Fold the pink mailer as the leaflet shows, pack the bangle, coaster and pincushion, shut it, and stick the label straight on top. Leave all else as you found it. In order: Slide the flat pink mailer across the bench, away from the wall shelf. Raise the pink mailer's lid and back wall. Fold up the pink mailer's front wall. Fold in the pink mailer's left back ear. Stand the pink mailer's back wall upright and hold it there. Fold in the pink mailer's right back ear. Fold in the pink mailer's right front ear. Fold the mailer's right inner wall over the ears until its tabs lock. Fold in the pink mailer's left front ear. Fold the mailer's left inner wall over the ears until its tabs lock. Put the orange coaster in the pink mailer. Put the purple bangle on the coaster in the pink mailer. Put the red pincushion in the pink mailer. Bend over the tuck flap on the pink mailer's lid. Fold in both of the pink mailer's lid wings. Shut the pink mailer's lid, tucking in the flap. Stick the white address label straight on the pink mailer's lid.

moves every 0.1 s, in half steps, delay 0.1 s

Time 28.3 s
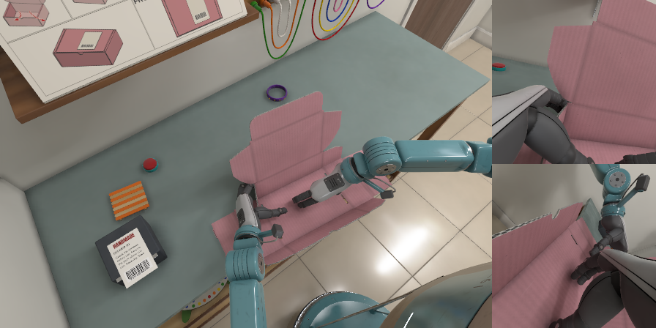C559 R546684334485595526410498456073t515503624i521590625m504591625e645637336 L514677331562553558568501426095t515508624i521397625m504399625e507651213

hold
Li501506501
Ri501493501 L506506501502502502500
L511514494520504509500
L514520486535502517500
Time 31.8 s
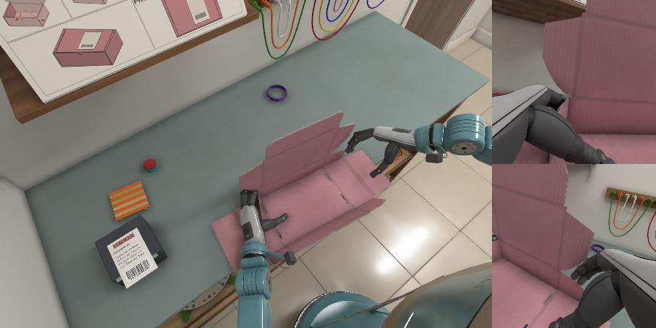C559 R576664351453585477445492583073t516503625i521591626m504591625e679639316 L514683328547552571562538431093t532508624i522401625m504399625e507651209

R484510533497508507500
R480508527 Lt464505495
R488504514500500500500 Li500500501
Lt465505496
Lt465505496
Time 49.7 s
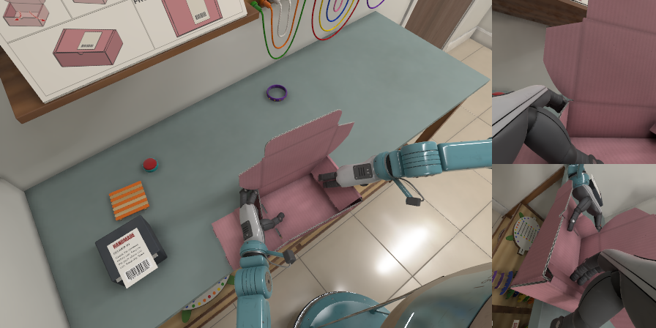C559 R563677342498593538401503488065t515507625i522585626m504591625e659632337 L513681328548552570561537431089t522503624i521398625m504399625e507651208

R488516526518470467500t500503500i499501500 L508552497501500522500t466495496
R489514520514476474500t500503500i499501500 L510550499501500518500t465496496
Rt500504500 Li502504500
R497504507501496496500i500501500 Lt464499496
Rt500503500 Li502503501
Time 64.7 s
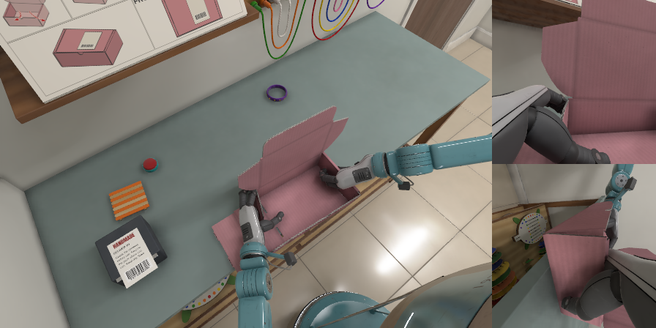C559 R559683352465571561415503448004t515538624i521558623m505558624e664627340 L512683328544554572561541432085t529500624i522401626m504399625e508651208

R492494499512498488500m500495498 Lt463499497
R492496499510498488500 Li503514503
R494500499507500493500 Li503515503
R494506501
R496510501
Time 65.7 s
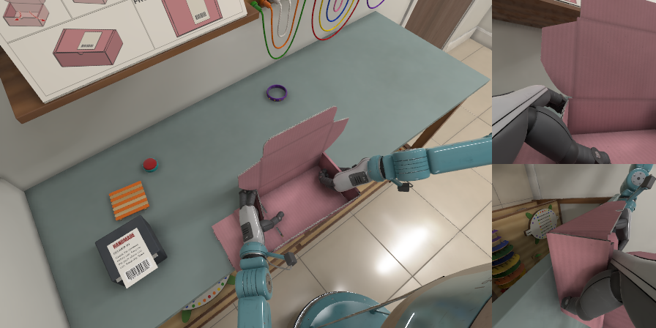C559 R559683352471568567415514449004t515538624i521557623m505556624e661628339 L513683328544554571560541431084t530499625i521401626m504399625e507651208

Li502511502
hold
Rt501519493m500497499 Li503510503
hold
R498522502 Li503511503
R498524502
R499528504t504519493
R499530504
R499530504 Li503514503
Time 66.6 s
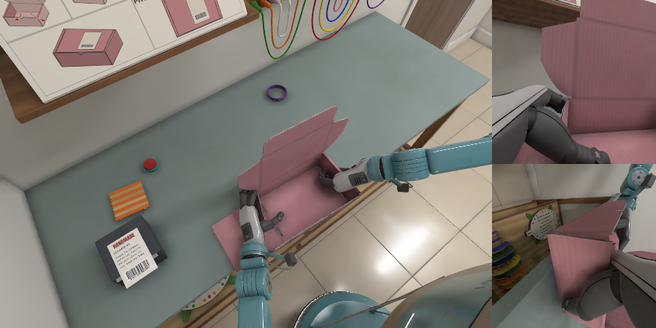C559 R559684352472569566415514449004t513537624i521557623m504556624e661629339 L513683328544554571560542431085t530498625i521397625m504399625e508651208

Li503515503
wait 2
R500518502t504523491i500494499
R500506502500498502500t504525490i500493498m500497498
R500498502501498506500t504525489m500496498
R500490502499498510500i500492497
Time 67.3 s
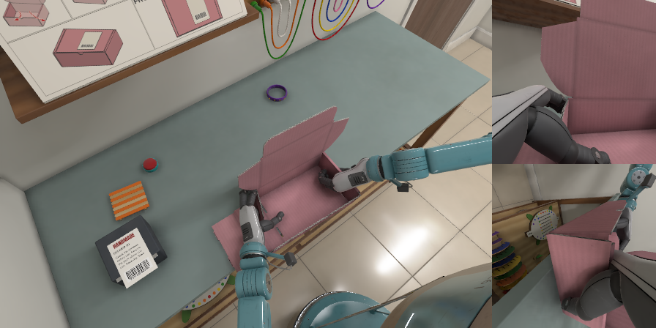C559 R559684352472570566415514449004t514537624i521557623m504556624e661628340 L513683328545554571560541431084t530499625i521400626m504399625e507651208

R498488502500498514500
R498488502501496518500t502523490i499491496
R498494500498496514500 Li502512502
R498500500497498510500
R498508502t498524490 Li502511502
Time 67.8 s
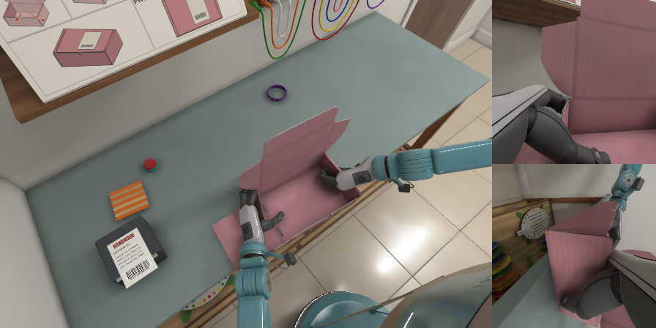C559 R559682352465568565414506449004t518538624i520557623m504557624e665629338 L513683328545554571559541431084t530499625i522400626m504399625e507651208

R500516502t497524489 Li502510502
R500522502i500493497 Li502509502
R503526504
R503526504502496502500 Li502509502
R503526504t502525489
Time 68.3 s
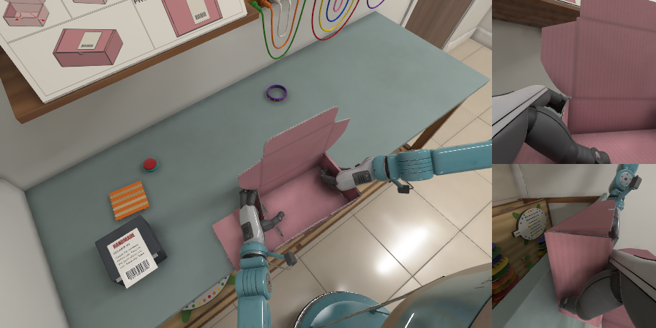C559 R559683352465568564414503449004t517537624i520556622m504556624e665629337 L513683328545555571559541431084t530498625i521400625m504399625e507651208

Rt502525489 Li502509503
hold
Li502510503
R503526504t501521492i500496499m500497499
R503530504t501519493i500498499m500498499 Li502513503
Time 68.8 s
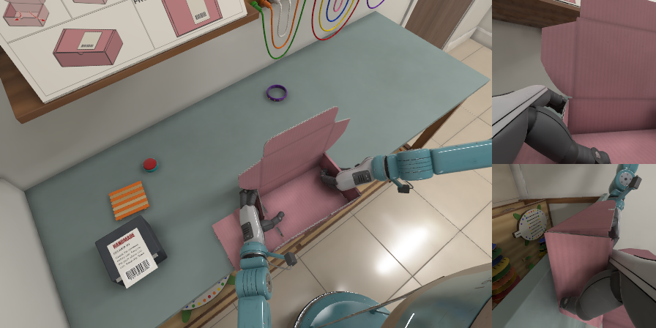C559 R559683352465569564414504449004t517537624i520556622m504556623e665629338 L513683328545554571559542431086t530499625i521396625m504399625e507651208

R503534504t500517494i500499500m500499500
R503536506t500516495 Li502513503
R503540506t501515495i501500500 Li502513503
R503542508t501514495m500500499
R505542507i500501500
Rt502514495 Li503513503
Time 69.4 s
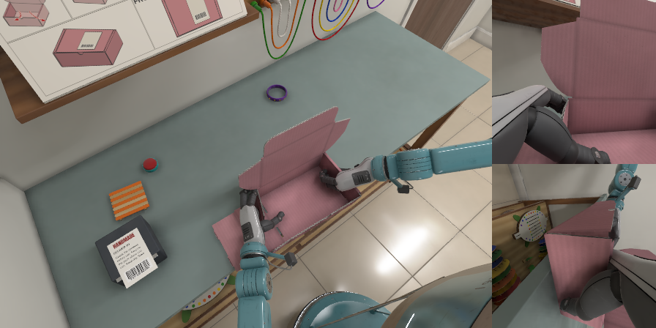C559 R559683352465570563414503449006t515535625i521557623m504556624e664629338 L513683328545554571559542431085t530498625i521398625m504399625e507651208

hold
Rm500500501
hold
Rt502514496 Li503514502
R505540509511498506500
R505540509513498508500
R505542509515496508500 Li503511502
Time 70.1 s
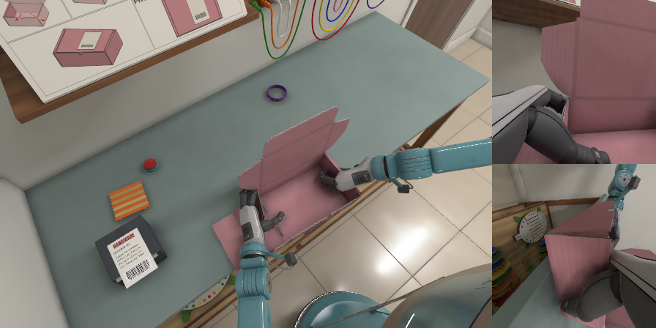C559 R559683352465570562414503449007t514535624i520557623m504557624e664628338 L513683328545554571559541431083t530498625i521401625m504399625e507651208

R505542509515496508500
Ri500501501 Li503509502
Rt502514496
Li502509503
Li502509503
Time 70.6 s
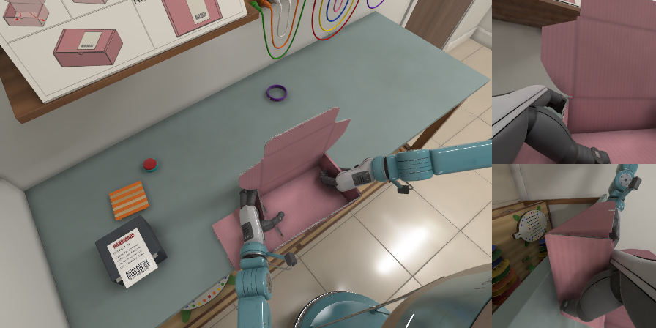C559 R559683352465569563414503449008t514534625i520558624m504557624e664629338 L513683328545555571559541431083t530498625i522400625m504399625e507651208

Li502510503
Rt503521493i500495498m500498499
Rt505532486i500488495m500494497
Rt506538480i500484492m501492495 Li502514503
hold
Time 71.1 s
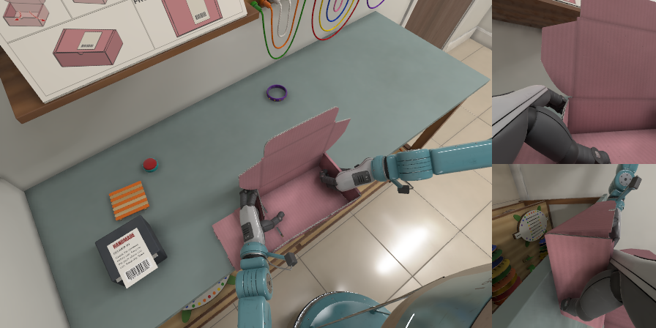C559 R559683352465569563414504449004t514536624i521555623m504555623e664629338 L513683328545554571559542431085t530498625i521397625m504399625e507651208

Rt506538480i499486493m501492496 Li502514503
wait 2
R505540507511496508500t503524490i498492496m500495498
R505536505509496509500t500504499i500499500m500499500 Li503512502
R503530506507496507500t500499500i501501500m500501500
R503524506507496507500t500499500i501502500m500502500
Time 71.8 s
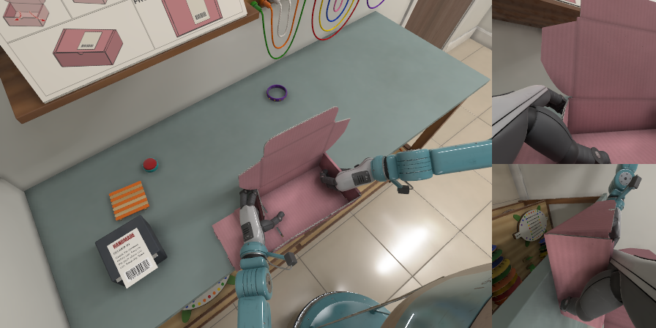C559 R559683352465570563414503449005t514534625i522555622m505555623e664629338 L513683328545554571559541431084t530498625i521400626m504399625e507651208

R503518508507496505500
R505512507505498505500
R503510506503498504500t501502499i500499500 Li503509502
R503508506t500503499i500498500
R503508506t500503499i500496500 Li503508502
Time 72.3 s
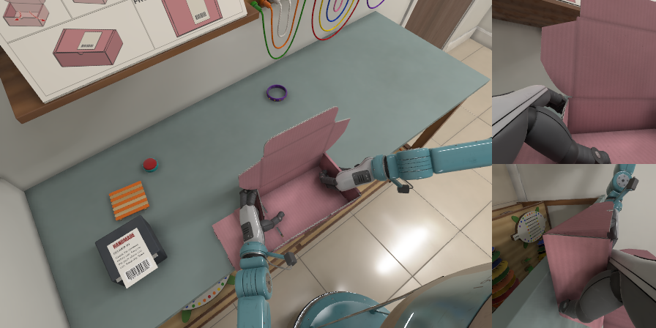C559 R559683352464570562414502448009t515532625i522556622m505557623e665629338 L513683328545555571559541431083t530498625i521401625m504399625e507651208

hold
Rt500504499
Ri499497499 Li503508502
hold
Ri500505500m499504502
Rt499505498i501509500m499505502
hold
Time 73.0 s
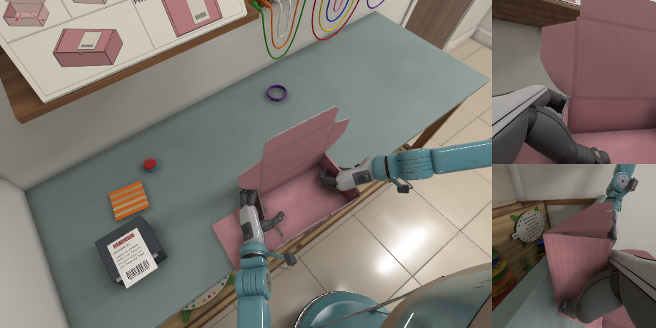C559 R558683352463569562415501448009t515532625i522555623m505557624e665629338 L513683328545555571559541431084t530498625i521399625m504399625e507651208

Ri501507499
Ri500502499
hold
Ri500499500
Rt500504499 Li503508502
Ri500499500
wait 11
Li503508502
hold
hold
hold
hold
Li503509503
hold
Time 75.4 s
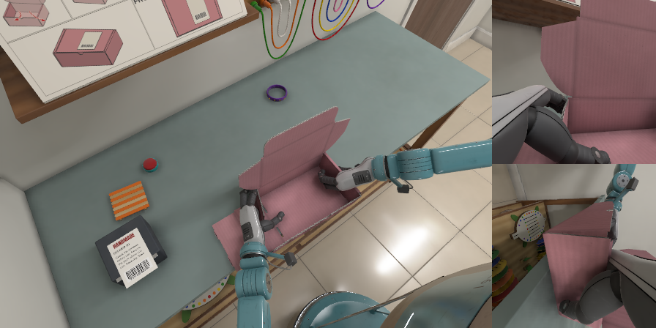C559 R559683352463569563414502448014t515532624i523563622m504562625e665629338 L513683328545555571559541431084t530498625i521399625m504399625e507651208

hold
Rt500499500i498506503m500497500 Li503513503
Ri498504503m500495500
Ri498503503m500495500 Lt462500496
Ri499499501m500495500
Ri500496500m500495500
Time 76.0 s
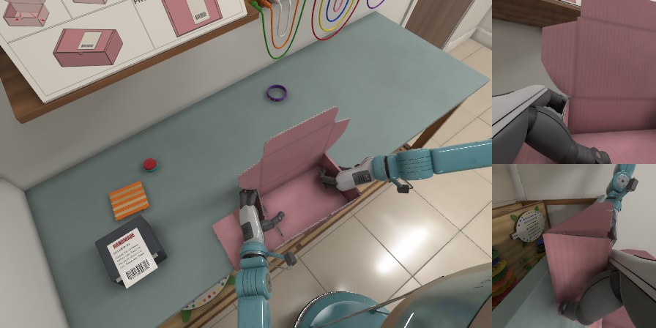C559 R558683352463569562415501448016t515531624i521567625m504558625e665629338 L513683328545554571559541431085t530499625i521399626m504399625e507651208

Rt500500501i500495500m500495500 Li502511503
Rt500500501i500495500m500495500
Ri500496500m500499499
Rt500500499i500495500m500500499
Ri500495500 Li503513503
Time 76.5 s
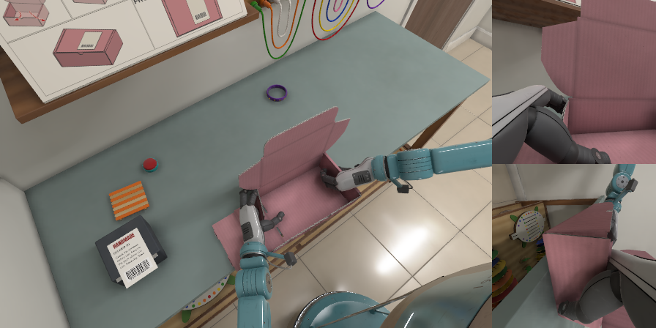C559 R558683352463569562415501448012t515530625i521561625m504553626e665629338 L513683328545554571559541431086t530499624i521397625m504399625e507651208

Ri500495500 Li503513503
Ri500495500 Li503513503
Ri500495500
Ri500496500
Rt501512497i499494497m500496498
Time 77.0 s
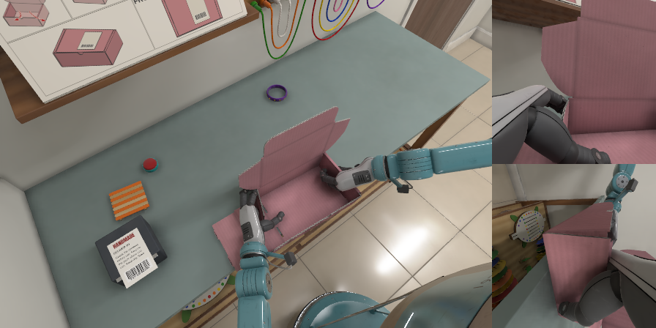C559 R558683352463569562415501448009t515530624i521554626m504554626e665629338 L513683328545554571560541431085t530499624i521399626m504399625e507651208

Rt502523492i499487493m500492496
Rt503530488i499482490m501490495
Ri499483491
Rm501490495 L510542499498502514500i502512502
L510534499497502507500
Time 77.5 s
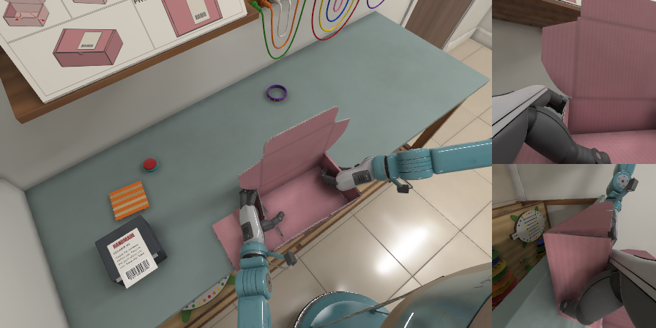C559 R558683352463569562415501448003t515533623i519552624m505552625e665629338 L513683328545554571560541431085t530499624i521399626m504399625e507651208

Rt503528488 L508526499498502498500
L506516497497504492500t463500496
L504508497496504488500t465499496
L501502496499504490500t468500495i503508501
L501502496499504494500t472500495i503506501
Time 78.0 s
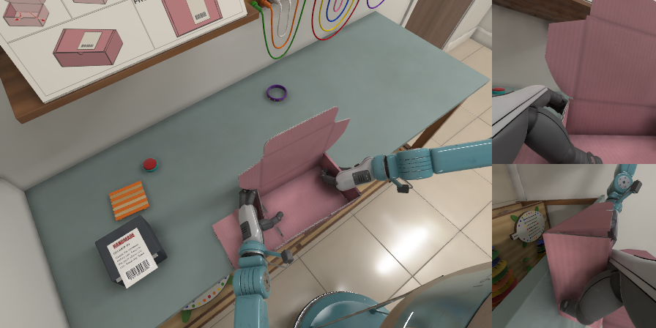C559 R558683352463569562415501448003t515534623i519552624m505552625e665629338 L513681328552550570564532430082t517498625i521403626m504399625e504649208

L502504498500504500500t477501495i503503501
L502508498499502504500t481501496i502501501
Lt483501496i501500501
Lt486501496i501500500
Lt488502497i500501500
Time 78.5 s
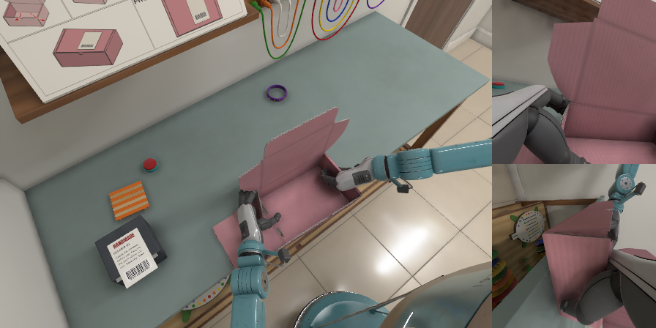C559 R558683352463569562415501448003t515534623i519552624m505552625e665629338 L514680328555547569565528429081t506497624i523403627m504399625e503648208

L491508495501498504500t490502497i500501500
L474498488501492504500t491503498i500499500
L454488476499488504500t494503499i499499500
L441480466t498503499i499497499
R505508503 L446472461499496504500t507503501
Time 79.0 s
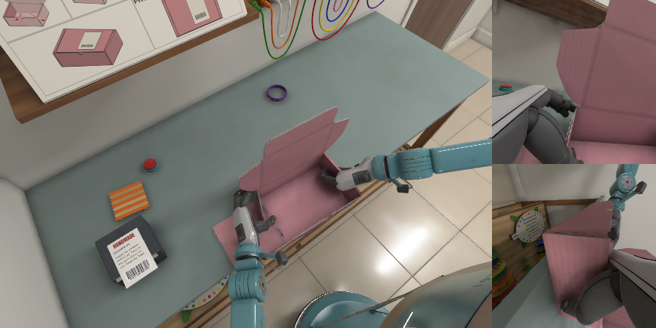C559 R558683352463569562415501448003t515534623i519552624m505552625e665629338 L509678325551547571568528432084t500499623i523402626m504399625e505650205

R500504502 L466466460495496505500t513506502i499498499
R500502502 L496464456489494506500t513507502
R498500502 L515456447483490509500
R496500503500498500500 L525458446481486511500t505502500
R495502505500496500500 L532464457482488513500
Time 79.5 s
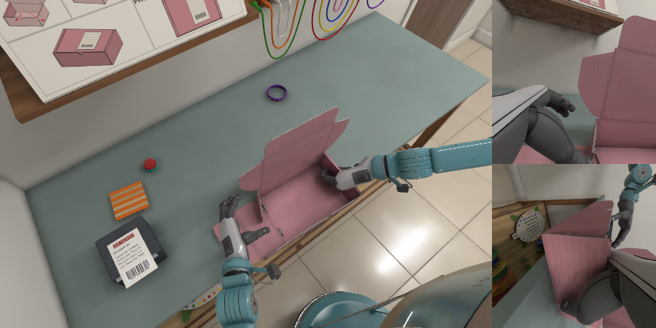C559 R558682352463569562415502448003t515534623i519552624m505552625e665629338 L503669314545555570570527434093t513507624i521399625m504399625e512651193

R493502509500494500500 L551470474486492514500
R492502511500492500500 L573474487490496518500
R492502511500492500500 L587478498493498519500
R492500511500492500500 L589480503493500521500e576510511
R493500509 L587488512495500519500e554506512
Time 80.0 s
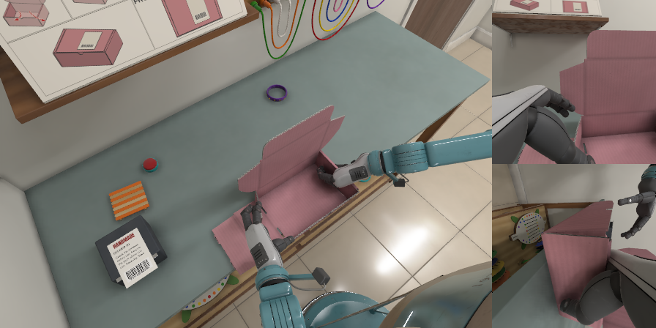C559 R556682354460569560418502443003t515534623i519552624m505552625e662626341 L517662307531569566571529436094t515508624i521399625m504399625e536656192

Rt502528488i500484493m500489494 L580502525498500512500e537504519
L578516539499498508500e529506530
L582524551499498506500e522506541
R500502502i495488494m502491495 L583528559501500506500e515508550
L576532564e504508556
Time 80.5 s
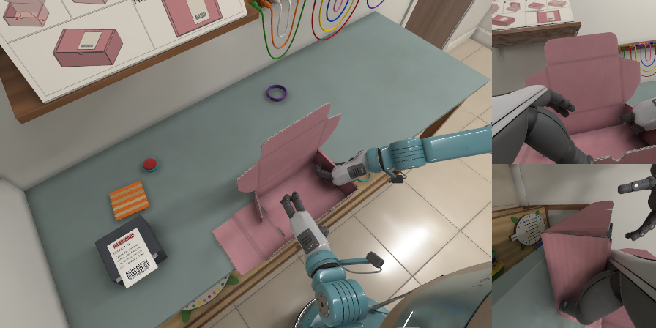C559 R555682355458569559419502441003t516533624i526551625m502551624e661624342 L539663315522573564568535436094t515508624i521399625m504399625e547658198

R500502500500498500500 L561532560500500502500e494506557
R500500500i498485493m502490495 L543528548e491502550
L525520531e490502532
Le494502515
Ri493488494m501490494 L501502504
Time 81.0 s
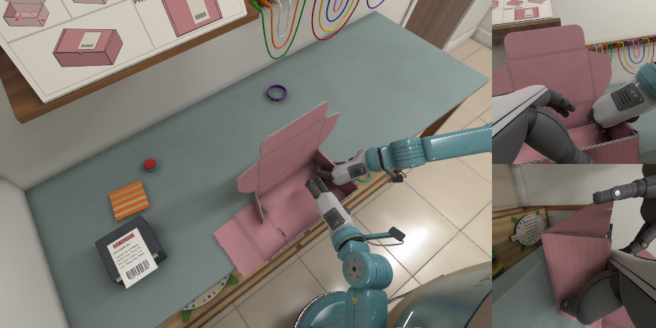C559 R555682355458569559419501441003t516533624i527551625m503552625e661624343 L553670328521574564568537436094t515508624i521399625m504399625e547659211

L500500500
hold
Rt503528488i497485493m503489494
hold
L500500498
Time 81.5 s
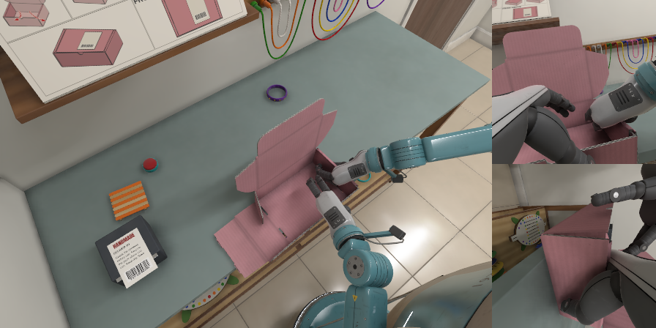C559 R555683355458569559420502441003t514534623i520552625m503552625e661624343 L553670329521574564568537436094t515508624i521399625m504399625e547659211

R500498498i503484493
L500500498
hold
hold
R500504500t504527488i502486493 L497500505
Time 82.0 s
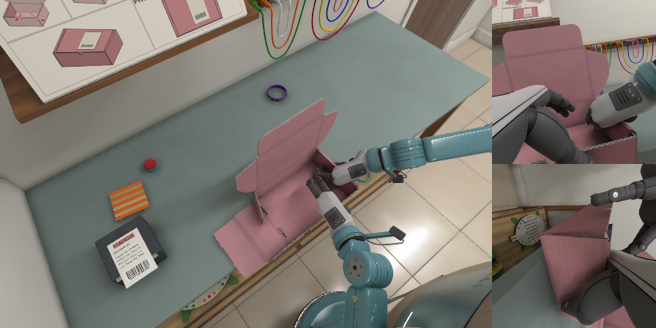C559 R555682355458569559420501441003t514534623i517551624m507552625e661624343 L553670328521574564568537436094t515508624i521399625m504399625e547659211

R500508502t504525490i502487494 L493498509
R502510502t503524491i502488495m498490495 L490498514
R502510500502500502500t503523491i502489495 L490500514
R502512500t503522492i502490496 L492500511
R502512502t503521492m500492496 L493500509
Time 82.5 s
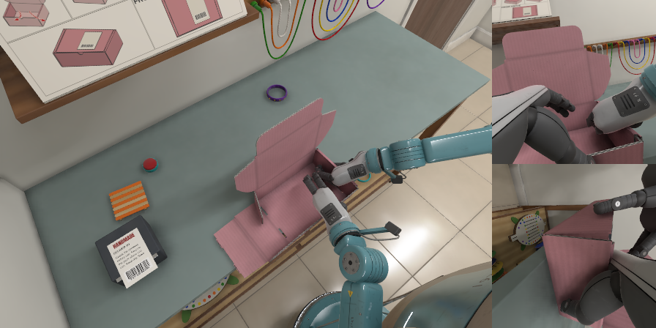C559 R555683355458569559419501441003t514533624i519552624m504552625e661624342 L551670331521574564568537436094t515508624i521399625m504399625e545659213

Ri501491496 L493500507
Ri499492497 L495500507
Ri499493497m501493497 L495500507t499497500
Rt504520493 L495500507t499496501
R502512502 Lt499495501
